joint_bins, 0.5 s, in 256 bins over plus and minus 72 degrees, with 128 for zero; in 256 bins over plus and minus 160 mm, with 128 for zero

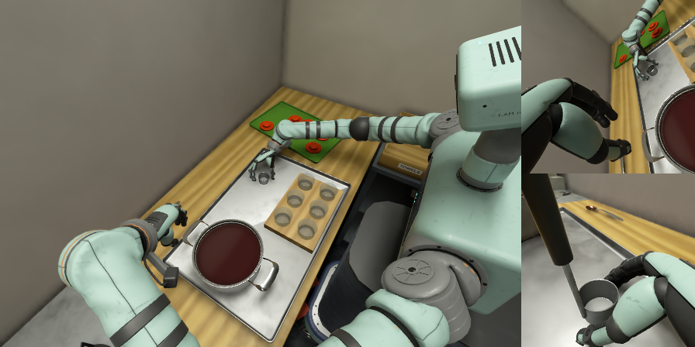R joints 58 33 -43 60 125 -66 5, 576 -59 21, -43 56 -71, 79 61 0, 62, tips 12 3 105, 17 75 106, 4 81 105. L joints 59 83 -21 83 152 -98 -19, 521 358 308, 11 -14 -98, -37 91 -17, 27, tips 12 -19 105, 17 -58 105, 4 -59 105. Torso joints 202. Base. Camera 238 466 772, 36 -54 -76, -84 -54 -2

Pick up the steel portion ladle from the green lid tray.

132 131 130 125 133 121 130 192 128 128 128 128 128 128 128 123 129 128 128 128 128 128 128 128 83 128 128 128 128 128 128 128 128 128 128 128 128 128
